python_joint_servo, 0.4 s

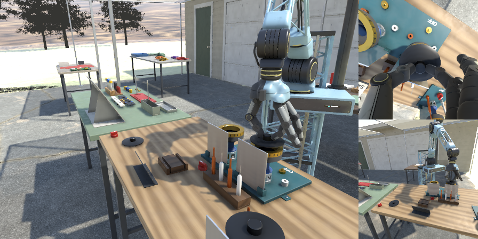R joints 25 24 15 111 -7 46 -79, 645 -124 1051, 1 2 -100, 31 95 2, 21, tips 0 -19 175, 30 95 176, 0 26 178, -30 103 174. Torso joints 533. Base. Camera 1430 -121 1362, -88 -34 -33, -36 93 -3
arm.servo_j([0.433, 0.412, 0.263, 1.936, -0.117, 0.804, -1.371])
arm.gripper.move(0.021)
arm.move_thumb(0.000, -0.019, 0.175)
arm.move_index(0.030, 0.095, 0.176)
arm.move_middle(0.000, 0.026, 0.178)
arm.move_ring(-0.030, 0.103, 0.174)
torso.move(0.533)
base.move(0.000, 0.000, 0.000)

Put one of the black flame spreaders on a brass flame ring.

arm.servo_j([0.434, 0.420, 0.263, 1.937, -0.116, 0.797, -1.373])
arm.gripper.move(0.007)
arm.move_thumb(0.000, 0.000, 0.167)
arm.move_middle(0.000, -0.005, 0.165)
arm.move_ring(-0.030, 0.109, 0.170)
